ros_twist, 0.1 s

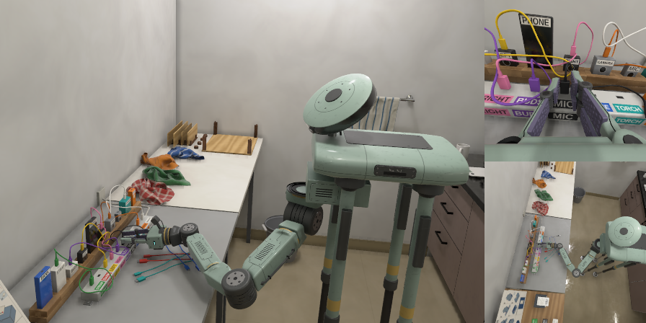R 873 -6 880, 99 0 -16, 1 -100 9, 19. Base. Camera 280 1556 1734, 10 -94 -31, -99 -12 4

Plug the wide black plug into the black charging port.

twist: {linear: {x: 0.000, y: 0.000, z: 0.000}, angular: {x: 0.00, y: 0.00, z: 0.00}}
gripper: {position: 0.030}
cmd_vel: {linear: {x: 0.000, y: 0.000}, angular: {z: 0.00}}
